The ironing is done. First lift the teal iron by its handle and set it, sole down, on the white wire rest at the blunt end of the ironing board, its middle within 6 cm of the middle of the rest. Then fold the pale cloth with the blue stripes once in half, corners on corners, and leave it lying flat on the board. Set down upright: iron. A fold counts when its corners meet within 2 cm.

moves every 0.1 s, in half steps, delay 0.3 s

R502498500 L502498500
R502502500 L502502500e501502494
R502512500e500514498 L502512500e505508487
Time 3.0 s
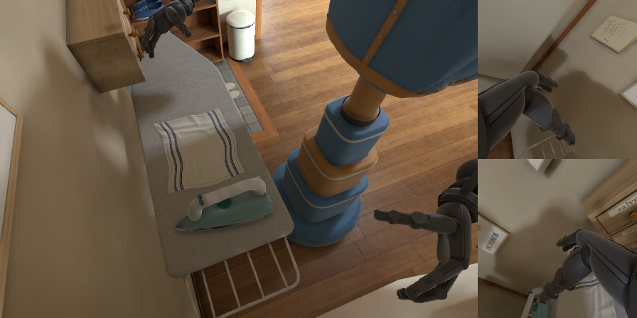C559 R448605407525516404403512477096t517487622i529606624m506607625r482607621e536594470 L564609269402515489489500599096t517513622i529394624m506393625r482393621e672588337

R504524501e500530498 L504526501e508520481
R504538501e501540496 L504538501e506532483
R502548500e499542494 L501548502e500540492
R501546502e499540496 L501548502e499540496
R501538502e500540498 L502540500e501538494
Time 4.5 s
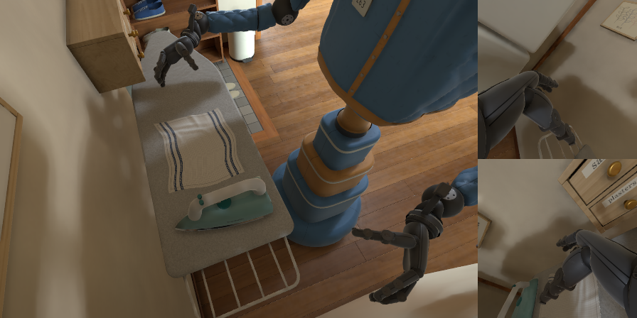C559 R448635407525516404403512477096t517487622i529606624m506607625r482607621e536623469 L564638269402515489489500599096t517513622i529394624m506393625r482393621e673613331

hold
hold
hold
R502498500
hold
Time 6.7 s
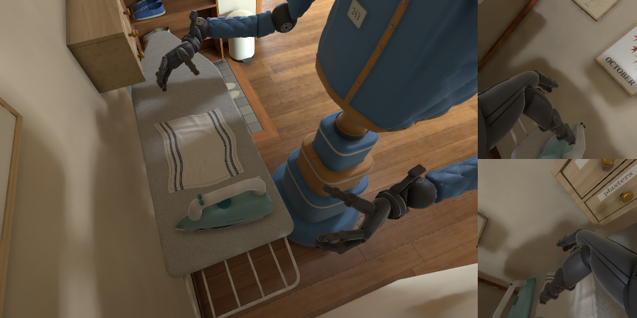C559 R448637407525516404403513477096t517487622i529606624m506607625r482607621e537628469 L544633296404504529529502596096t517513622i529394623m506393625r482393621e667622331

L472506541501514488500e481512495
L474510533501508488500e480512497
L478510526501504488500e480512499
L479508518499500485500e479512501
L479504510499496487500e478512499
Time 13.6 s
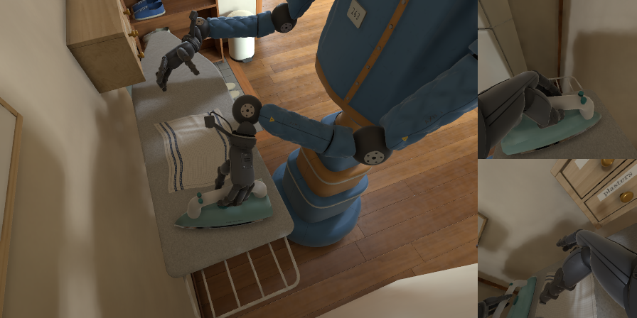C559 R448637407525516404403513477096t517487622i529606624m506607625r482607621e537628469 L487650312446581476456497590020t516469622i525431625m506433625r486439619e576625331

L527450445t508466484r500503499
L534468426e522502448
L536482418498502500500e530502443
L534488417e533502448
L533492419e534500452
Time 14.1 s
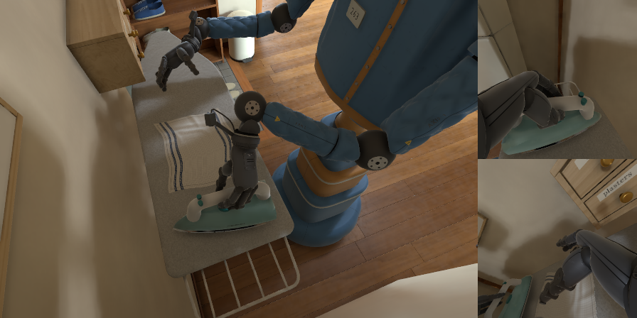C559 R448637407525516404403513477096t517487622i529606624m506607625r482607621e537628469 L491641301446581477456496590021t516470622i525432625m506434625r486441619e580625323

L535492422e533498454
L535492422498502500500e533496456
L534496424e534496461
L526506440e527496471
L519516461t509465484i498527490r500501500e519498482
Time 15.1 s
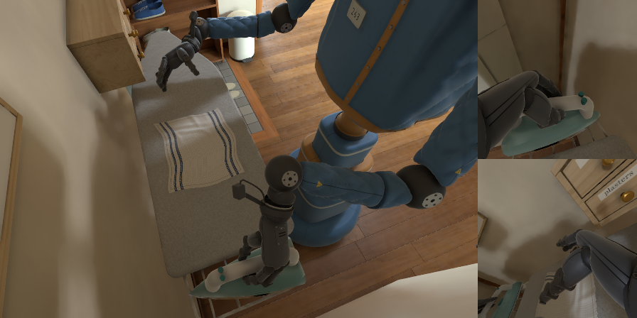C559 R448637406525516404403513477096t517487622i529606624m506607625r482607621e537628469 L503647267446581477458497591021t517470622i525432625m506435625r486442620e595626306

hold
hold
L503488503
L503486505
hold
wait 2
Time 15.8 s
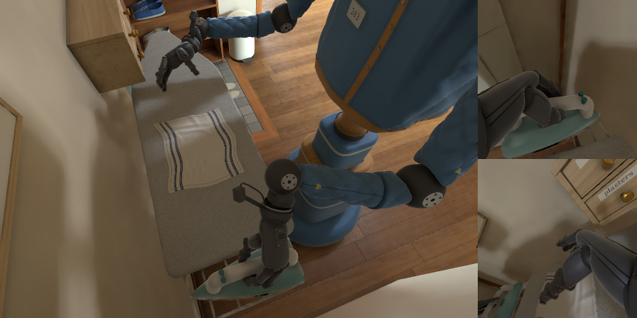C559 R448637406525516404403513477096t517487622i529606624m506607625r482607621e537628469 L503648267446581477458497591021t517470622i525432625m506435625r486442620e595626306

L504502501
L504514499
L506520501
L503516503
L503512503
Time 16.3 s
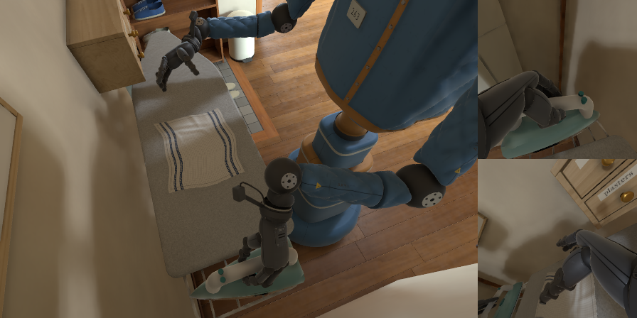C559 R448637407525516404403513477096t517487622i529606624m506607625r482607621e537628469 L503650267446581477458497591021t517470622i525432625m506435625r486442620e595626307

L503508503
L503502503
L503502503
hold
L503502503r500502499
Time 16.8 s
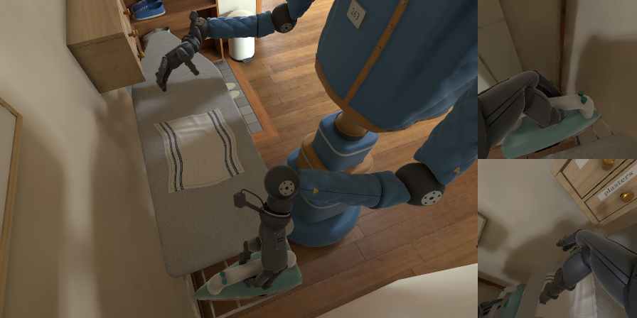C559 R449637407525516404403512477096t517487622i529606624m506607625r482607621e537628469 L503655267446581477458498591021t517470622i525432625m506435625r486442620e596627308

hold
hold
L504492501500500500500
hold
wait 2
L503490503
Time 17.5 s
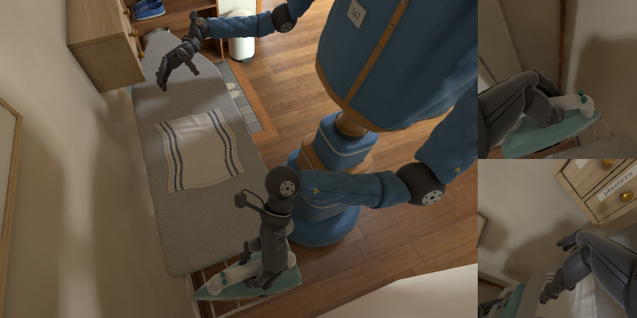C559 R448638407525516404403513477096t517487622i529606624m506607625r482607621e537628469 L503655267446581477458498591021t518470622i525432625m506435625r486443619e597627308

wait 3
L503490503t507466484i498528489r500500501
hold
hold
Lr500502500
Rt500502501i500498501m500498500r500498500 L502496500t505472488i498523492m500510495
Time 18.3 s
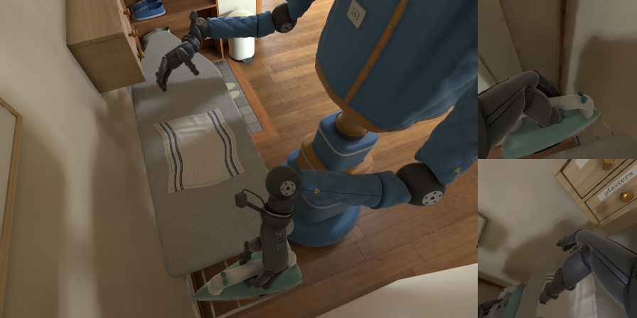C559 R448637406525516404403513477096t517487622i529606624m506607625r482607621e537628469 L504655267446581477458497591021t518470622i525432625m506435625r486443620e597627308

R504500501503500503500t500507502i499493501m500492500r501492500 Lt502489497i499509498m500504499r500501500
R504504499511500507500t500511501i499489501m500488500r501488500 Lt500501500i500499500m500499500r500499500
R503506497516500510500t500511501i499488500m500488500r501489500 Lt500501500i500499500m500499500r500498500
R503510495520502513500t500512500i499489500m500488500r501489500 Lt500501500i500498500m500498500r500497500
R505512495523502516500t500511500i499488500m500488500r501488500 Lt501501500i500498500m500498500r500497500
R505512495523500516500t500511500i499488500m500488500r501488500 L503498503t501505500i500496500m500496500r499493500
R505510495524500514500t500511500i499489500m500488500r501488500 L511490507t500511500i501492499m500490499r499486500
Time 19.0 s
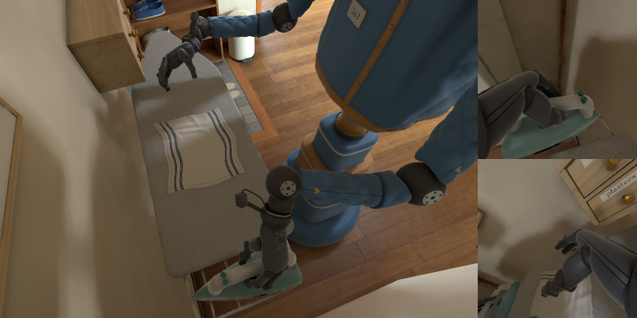C559 R449639406523526406403509478077t517500624i528592625m506593625r483593621e538628470 L503655267445581477458498591025t517473623i526430626m506433625r486442620e597627308

R506510493524502514500t500510500i499489500m500488500r501488500 L522478511t499515501i501488499m500486499r498482501
R506512493524502514500t500509500i500495500m500495500r500495500 L532456520500504498500t499514500i501489499m500487499
R506512493523500516500t500507500i500495500m500495500r500495500 L536438529499508498500t499508500i501494500r499488500
R508512494523500516500t500507499i500494499m500497499 L515446549493520494500m500497500r499492500
R505512495524502514500t499500500i500498500m500498500r500498500 L488464569486534489500e500496490
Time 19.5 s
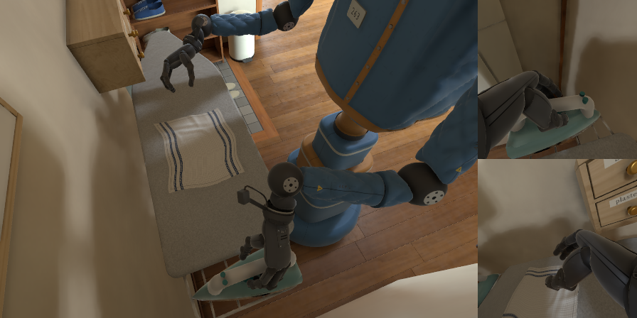C559 R449645404516552416402499481039t517518624i526573625m506574625r485574621e539628473 L507649270446581478459498591054t517488623i527417625m506418624r485422621e600628307

R506512493524502514500t500504499i500497500m500498500 L469482573483542486500r500499500e490492489
R506512493524500514500t500499500i500502500m500500501 L457492570485542486500e482492496
R506512491524500514500t500500501 L455496570484542488500e478492499
R506512491523500516500t500499500 L457498570484542488500e476492498
R506512491523500516500 L457498570484542488500
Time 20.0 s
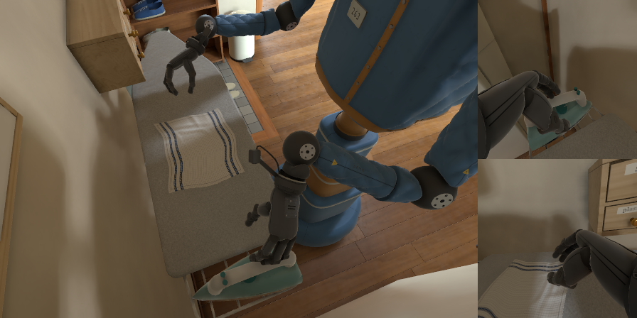C559 R450649403508569428402491480030t517523623i526569625m506571625r485571621e541629473 L505641285448584483485511598060t517491623i527415625m506415624r484414621e600627306

R506514493522502513500m500500499 L457500570484544488500
R506514493522502513500 L457506568485544486500
R508514492524500514500 L459510569485542486500
R508512492523500516500 L461516569484542488500e469488501
R506514491523500516500 L461520569484542488500e469486501
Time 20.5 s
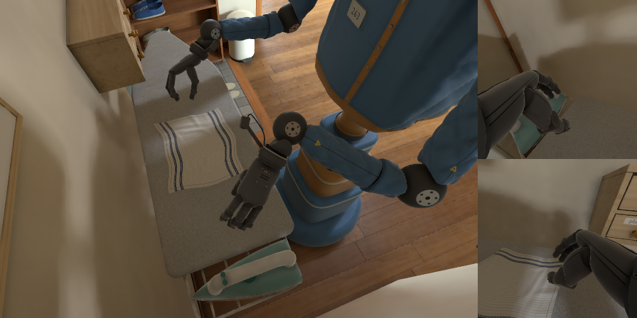C559 R451654401497584445404482478032t517523623i526571624m506571625r485571621e543630471 L492642305453588490527525593060t517491623i527415625m506415624r484415621e593625306

R506514491524502514500 L464528568484542488500e470488507
R506514491524502514500 L465534570484542488500e471490512
R508516492524500514500 L468542568484542488500e470490514
R506514491524500514500e503502486 L470546567484542488500
R506512493520500513500e499500496 L476546558488536489500
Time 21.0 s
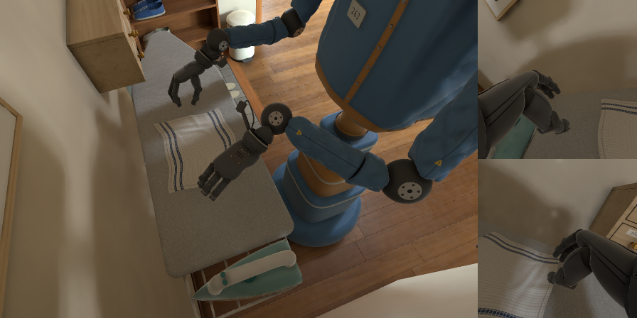C559 R451659400484593466407475474032t517523623i526571624m506571624r485571621e546632466 L481649324462592493565532569060t517491623i527415625m506415624r484415621e584622308

R505508495516500510500e497500497 L483540547490528491500
R505506497511502507500e499500496 L488530534493520494500
R503502497507500506500 L493522523497514495500
L497510512499508498500
R502498499502500500500 L501500504
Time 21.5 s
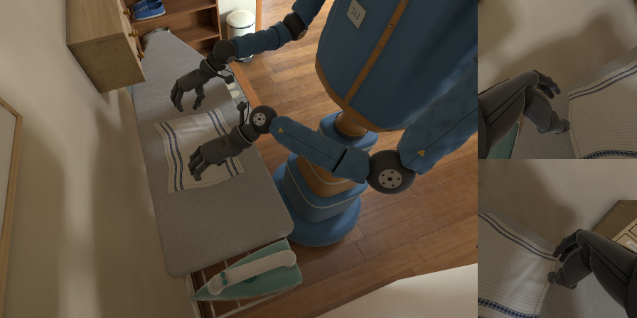C559 R452663398474595484410470469032t517523623i526571624m506571624r485571621e546633464 L474661340469595492587532539060t517491623i527415625m506415624r484415621e578620313

hold
hold
R502498500
hold
R504496501 L502498499
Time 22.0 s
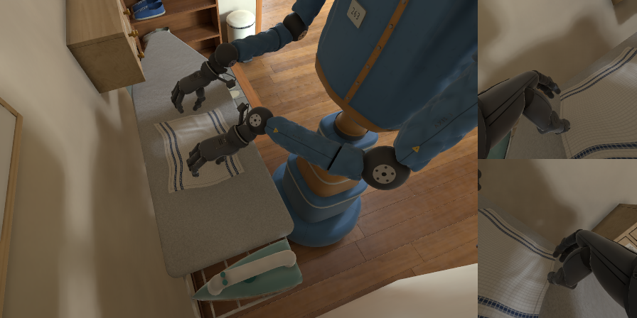C559 R452664398472595486410469468032t517523623i526571624m506571624r485571621e547633463 L473664342470595493589530534060t517491623i527415625m506415624r484415621e577620313

L503500497
hold
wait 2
R495510497507500487500 L495508497503500486500t500494500i500505500m500505500r500505500
R488522491513500472500 L488522491507502471500t500488500i499510500m500511500r501510500
R482528488516498467500e433470472 L482530488508502465500t500487500i499512500m500512500r501512500
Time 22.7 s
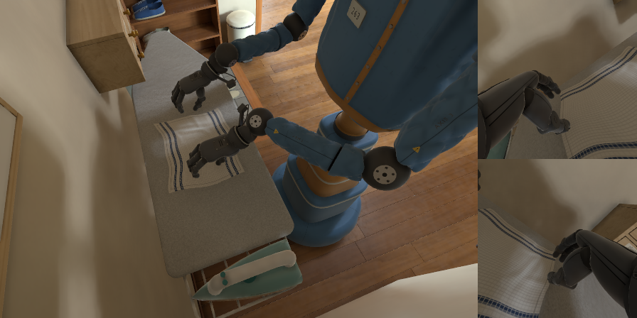C559 R452664398472595486410469468032t517523623i526571624m506571624r485571621e547633464 L473664342470595493589530534060t517491623i527415625m506415624r484415621e577620313

R483532492516498469500e431464478 L484532490508500467500t501497500i500502500m500501500r500505500
R490528498511500480500e453472481 L491528494505500477500t501484497i499508498m500503499r500505500
R496522499507500489500e477486484 L499522498505500487500t500499500i500504500m500504500
R502518499e489494487 L502516499t500500501i500503500m500504500
R502510499 L502510499500500500500t500495500i500503500
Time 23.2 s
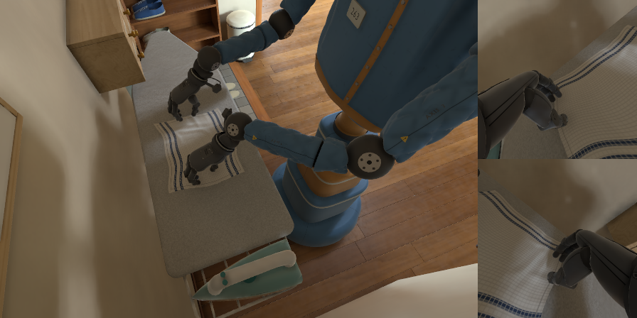C559 R449673397497600499406497465032t517523623i526571624m506571624r485571621e532626458 L469673340498600499594502535036t517478623i526426624m506424624r485426621e566613318

R502504499 L504504501t502479494i499512497m500505498
Lt500502500i500499500m500501500
L502498500
hold
hold
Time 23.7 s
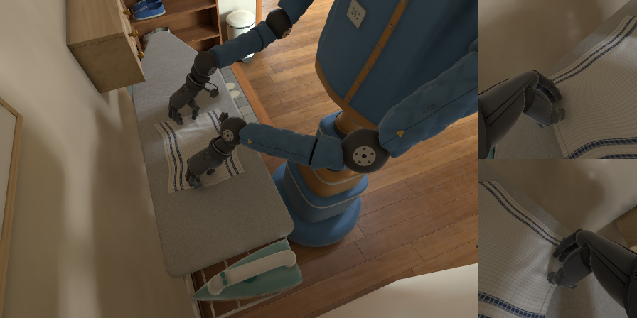C559 R449676396500600500406500465032t517523623i526571624m506571624r485571621e531625456 L470676340500600500594500535015t518464621i525436623m506431623r485429621e565613320

hold
R502498500 L502498499
R502502500 L502502499
R502506500 L502504499
R502508500 L504504501
R504506501 L504504501
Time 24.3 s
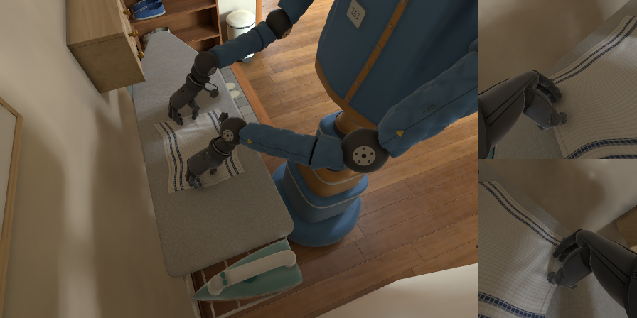C559 R449676396499600500406499465032t517523623i526571624m506571624r485571621e531625456 L469677339500600500594500535031t517477623i526429624m506429624r485429621e565613320

R504506501t500502500i500499500r500495500 L502506500
R502508500t501507499i500497500m500499500 L502506500
Rt501512498i500494499m500497499 Lt500501501
hold
Rt501507499m500498500r500498500
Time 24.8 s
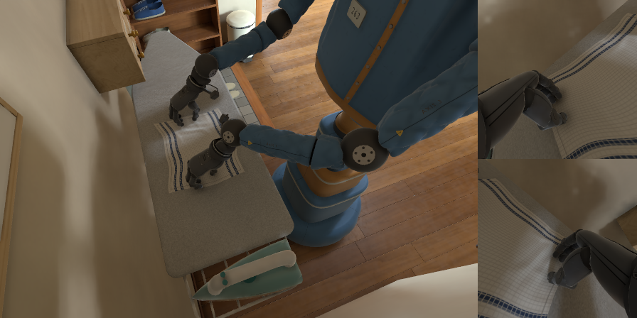C559 R449678396499600500406499465032t517523623i526571624m506571624r485569621e531625456 L469678339500600500594500535032t517477623i526429624m506429624r485429621e565613321

Rt500500501i500497500r500498500
Rt500496501i500499500r500498500 Lt501500500
R507508504r500498500
Rt499496501i500499500r500498500
R507510504t499495501
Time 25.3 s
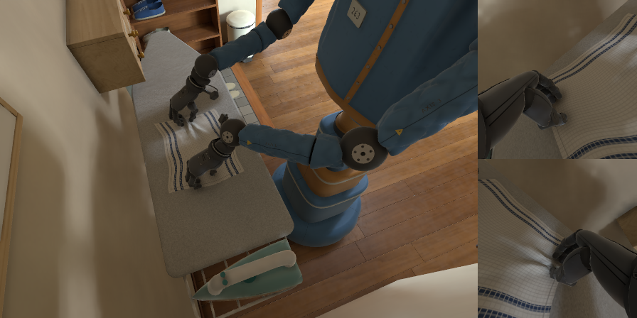C559 R448678396499600499406498465019t518532622i525568624m506568624r486564621e531625455 L469678339500600500594500535032t516478624i526429624m506429624r485429621e565613321

Ri500500501 Lt502500500
R505512503
hold
R507512504
hold
Rt500496501 Lt502499500i500499501
hold
Rt500504500i500497499m500497500 Lt501495500i500503500m500504500r500505500
R507514504t501517495i499489497m500494499 Lt500495500i500505500
Rt503530487i498481494m500490497r500499500 L506508499m500504500r500505500
Rt505534483i498480492m500489496r500498500 L504508499t500494500i499506500m500504500r500504500
Rt503520490i499487495m500492498r500497500 Lt500498500i500502500m500499501r500504500
Rt503515493i499489496r500497500 Lt501483496i499510497m500503499r500505500
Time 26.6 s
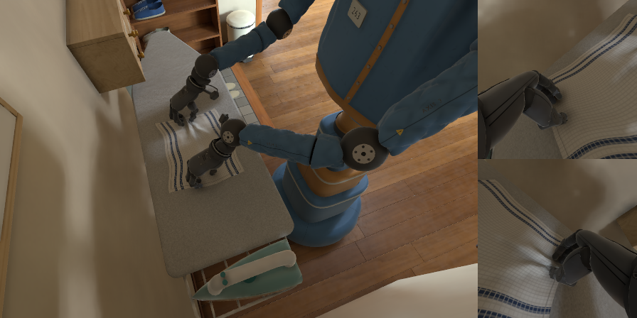C559 R449678396499600499406498465007t517539620i525560623m506564623r486563621e531625455 L469678340500600500594500535028t517477624i525432625m506433624r486433621e565613321

Rt503511496i499490498m500497500r500497500 Lt503468489i499518494m500508497r500504500
Rt502505499i499493499m500498500r500497500 Lt505461484i498521492m500511496
Rt501500501i500496500m500499501 Lt503476489i499513495r500503500
Rt501499502i500498500m500500501r500498500 Lt503485494i499510497r500503500
Rt501497502i500499500r500498500 Lt502491497i499507498m500501501r500503500
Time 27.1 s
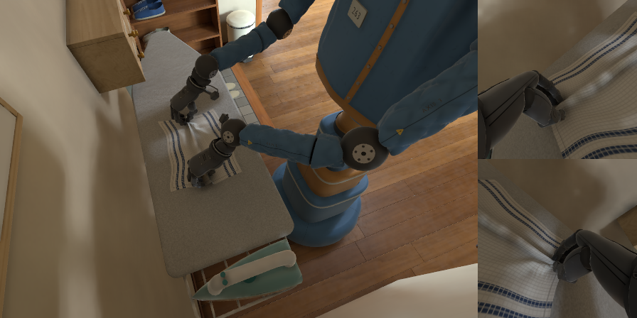C559 R448678396498600499406498465000t517545619i525558623m506558622r486559621e531625455 L469678339500600500594500535000t517458619i524444622m506440622r486440621e565613321

Rt501496502i500500501 Lt501496499i500505499r500503500
Ri500501501m500501501r500498500 Lt500499501i500503500m500500502r500503500
Rt501504498i500497499m500499500 Lt501491497i499507498m500502500
Rt502518492i499490496m500495498 Lt504478489i499515494m500507497r500502500
Rt505530484i499482492m500491496 Lt505469483i498520491m500509496r500502500
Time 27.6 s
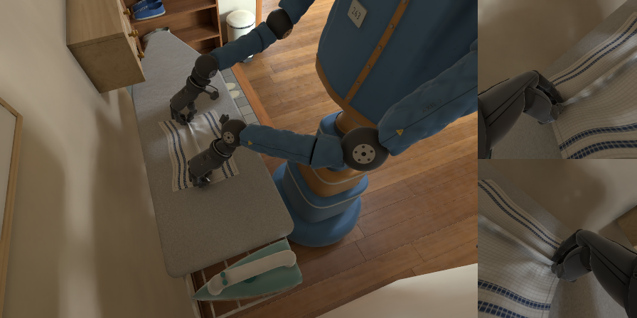C559 R448678396498600499406498465000t517541621i524557623m506558623r487556621e531625455 L470678339500600500594500535000t517458620i524444623m506443623r487444621e565613321

Rt505531482i498481491m500491496
Rm500491496 L504506499m500508497
Rt506529483r500499500 Lt506469482i498521490m500509496r500502500
Rt506529483i498480491m500490496 Li498522490
Lm500509496
Rr500499500 Lr500501500
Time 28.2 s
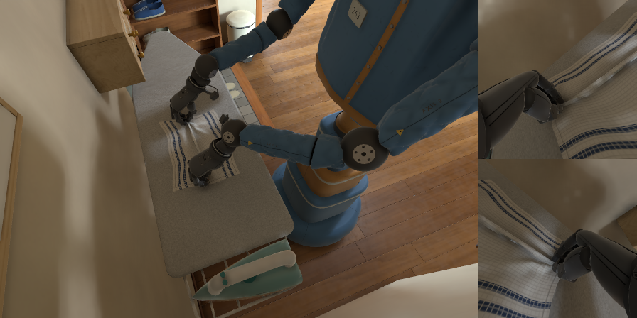C559 R448678396498600499406498465000t516544620i524557623m506557623r487554621e531625455 L469678339499600500594501535000t516457621i524446624m506446623r487449621e565613321

R505506503t506530483i498479491 L504500499498500500500t506468482i498522489m500509496r500501500
R505492503500500502500e497500512 L504488499497500503500
R503474503498500508500m500489495e501502521 L500470498496500509500m500510495r500501500
R500450500497500514500t506531482i498478490r500499500 L499446498494500515500t506467481i498523489r500501500
R495436497494500517500m500489495 L495436497494500517500
R486436497494500517500r500499500 L489438493492500517500r500501500
R479440493494500515500i498478489m500488495r500499500 L481440492492500517500i498524488m500511495
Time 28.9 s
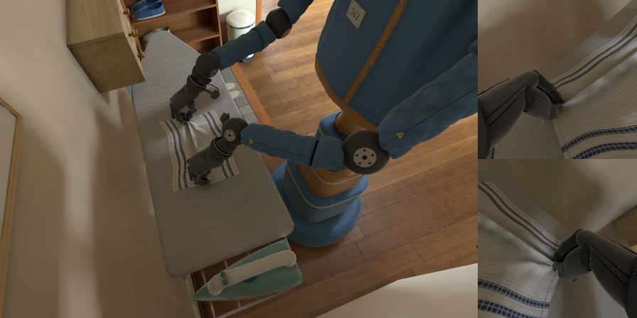C559 R448675396494600498406494465000t516544621i524556624m506556623r487553621e532626459 L469674339494600498594506535000t516457621i524445624m506446623r487450621e567614318

R472444489494500515500 L474444488494500517500
R472450489494500515500t507532481 L472450487494500515500
R476460490495500511500r500499500 L476462490495500511500r500501500
R481472494496500507500i498477489 L481472494496500507500
R485480494499500506500 L487478493499500506500
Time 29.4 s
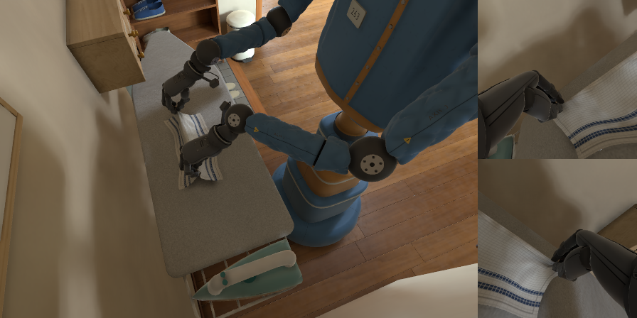C559 R442658394479598493409478466000t516544621i524556624m506556624r487551621e530625459 L463658337478597492591523534000t516457621i524446625m506447624r487451621e567612315

R491484496499500504500 L493484494499500504500
L499492498
hold
hold
hold
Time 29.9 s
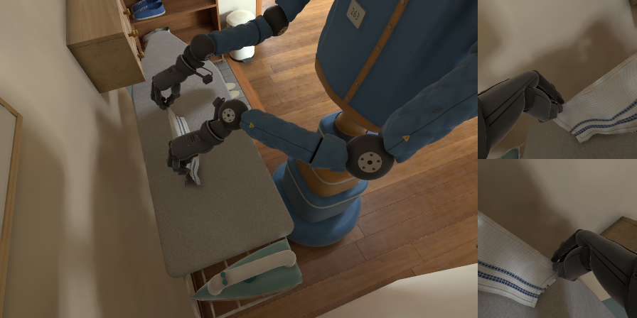C559 R437653392474596490410472466000t516544621i524556624m506556624r487551621e528624458 L458652335473596489590529533000t516457621i524446625m506447624r487452621e565610315

hold
hold
hold
hold
hold
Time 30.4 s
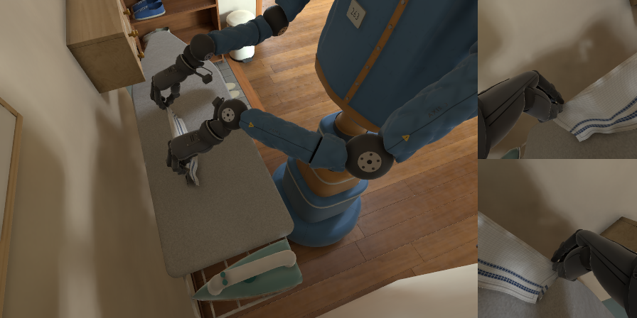C559 R437653392474596490410472466000t516544621i524556624m506556624r487551621e528624458 L458652335473596489590529533000t516457621i524446625m506447624r487452621e565610315

L502498499
Le497494497
hold
hold
hold
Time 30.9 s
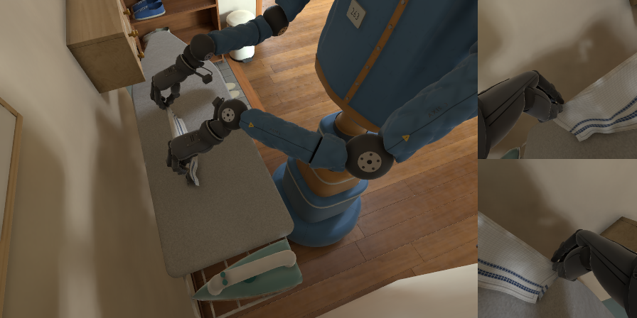C559 R437653392474596490410472466000t516544621i524556624m506556624r487551621e528624458 L458652335473596489590529533000t516457621i524446625m506447624r487452621e565610315

hold
hold
hold
R498486500500502502500 L499486498500500502500
R494476499499502504500 L497474497499500504500
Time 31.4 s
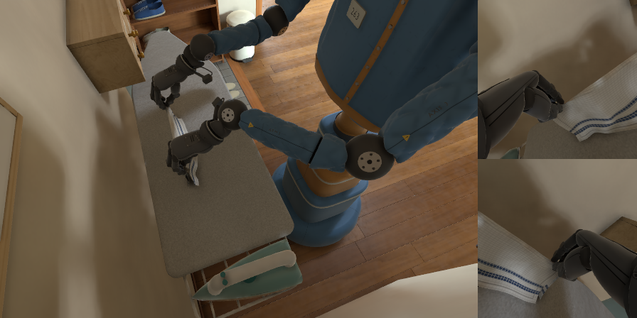C559 R437653392474596490410472466000t516544621i524556624m506556624r487551621e528624458 L458652335473596489590529533000t516457621i524446625m506447624r487452621e565610314

R502476500499500506500 L502476499499500506500
R513484505498500508500 L514486503496500507500
R526502510496500507500 L526502510496500507500
R538516515496500507500 L538518513496500507500
R547526517498500510500 L548528515498500510500
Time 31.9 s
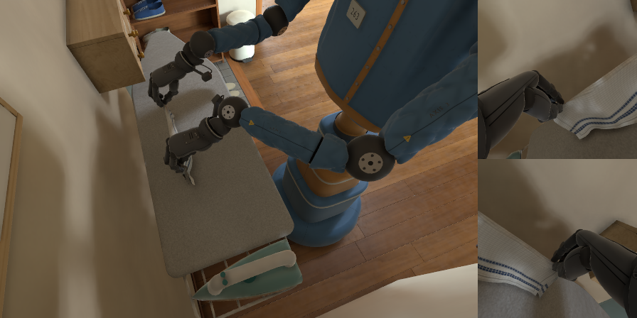C559 R437649392470595489411468467000t516544621i524556624m506556624r487551621e529624459 L458648335469594488589533533000t516457621i524446625m506447624r487452621e566610313

R551532518498500510500 L554532517498500510500e541530493
R555534519496500509500 L555534519496500509500e540528495
R555534521496500509500 L553534519496500509500
R553534520498500508500 L553536519496500507500
R553532520498500508500 L553534519498500508500
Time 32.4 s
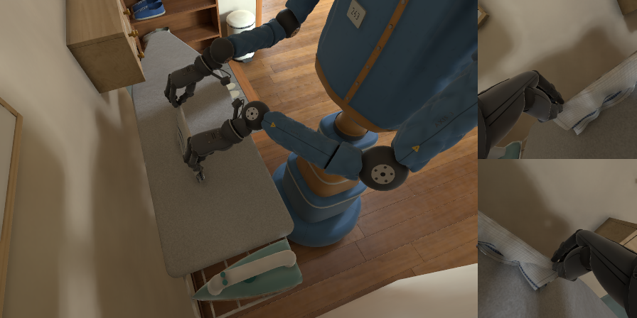C559 R449656396462591486414460468000t516544621i524556624m506556624r487550621e543632466 L470655340461591485585541531000t516457621i524446625m506447624r487452621e576618311

R555534519496500507500e559512522 L553534519498500508500
R555534519496500507500 L555534519496500507500
R553532520499500506500 L555532519497500505500
R555532521499500506500 L555532519499500506500e536516502
R555530519499500506500 L555530519499500506500e534514502
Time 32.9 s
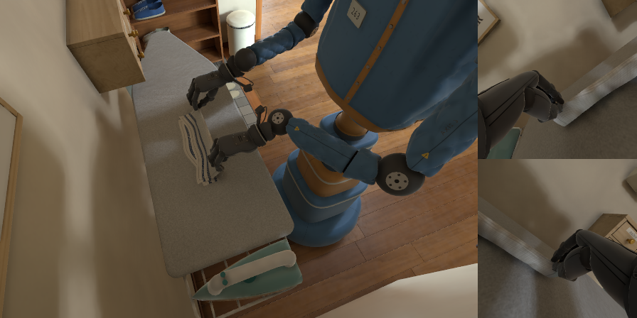C559 R465667402455588483418452470000t516544621i524556624m506555624r487550621e561636472 L486667346454587483582549530000t516457621i524446625m506447624r487452621e589626313

R555526521499500504500e555500513 L554528517e534514504
R547520517e538496521 L548522515500500502500e530510505
R538516513500500502500e529496515 L538516513
R526510510e525498506 L528512511
R519506508 L519506506
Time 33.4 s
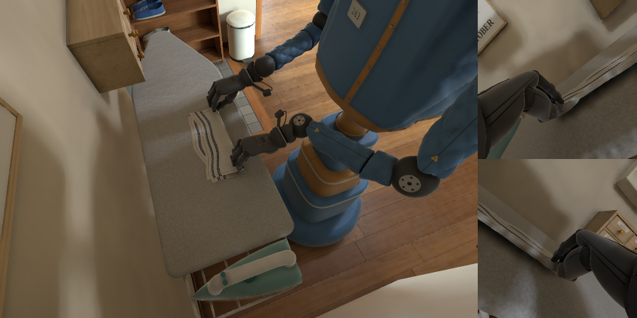C559 R479675407452586483420449470000t516544621i524556624m506555624r487550621e577636476 L500674351451585482580552529000t516457621i524446625m506447624r487452621e599630314

R511502505 L510502502
hold
hold
hold
Rt506528484i498481490m500491495r500502500 Lt506471484i498521490m500508496r500498500
